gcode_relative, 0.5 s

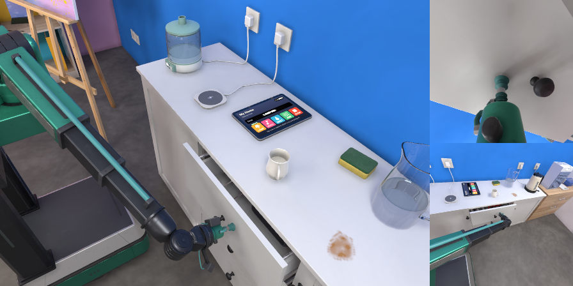R 450 -668 690, 95 0 -32, -24 64 -73, 40. Camera 119 -1085 1535, 39 62 -69, 85 -53 0

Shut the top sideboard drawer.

G91 G1 X47.9 Y0.1 Z-0.2 A0.1 B-0.2 C0.0 S40.0
